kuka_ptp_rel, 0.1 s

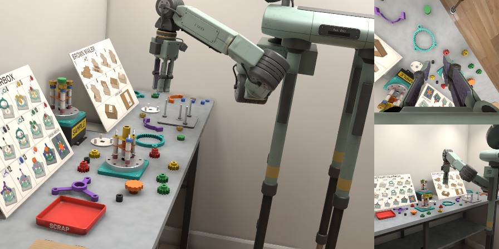R joints -106 109 58 113 62 108 110, 499 264 221, 3 5 -100, -79 61 1, 29. Torso joints 577. Base. Camera 110 1742 600, 18 -93 -31, -97 -22 10

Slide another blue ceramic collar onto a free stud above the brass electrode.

PTP_REL {A1 1.02, A2 0.15, A3 -1.31, A4 2.80, A5 -1.50, A6 -0.57, A7 0.00}
SET_torso({t1 1.1})
